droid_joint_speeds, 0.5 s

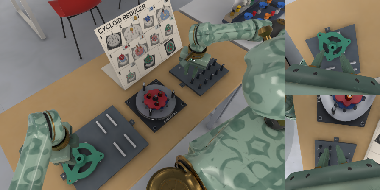R joints 95 35 -82 111 127 -118 -7, 456 -126 97, 1 0 -100, 84 54 1, 24. L joints 103 93 -88 125 -126 115 66, 357 430 116, 1 0 -100, 96 -29 1, 50. Torso joints 271. Base. Camera 66 308 754, 50 -25 -83, -48 -88 -2

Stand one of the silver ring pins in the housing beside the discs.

[-0.13, 0.13, 0.04, 0.03, -0.10, 0.01, -0.09, 0.78, 0.00, 0.00, 0.00, 0.00, 0.00, 0.00, 0.00, 0.54, 0.000, 0.000, 0.000, 0.000]
